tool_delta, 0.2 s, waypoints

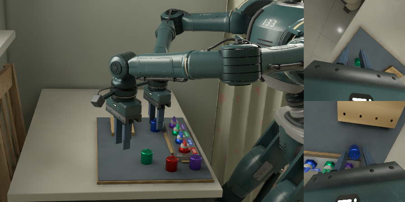R 41 583 1428, 1 100 0, -45 0 89, 46. L -53 506 1097, 0 100 0, -52 0 85, 31. Base. Camera 622, 2 33 94, 100 -5 0

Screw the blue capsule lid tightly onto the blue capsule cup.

R500500500500500500470 L500500500500500499500 B499500500
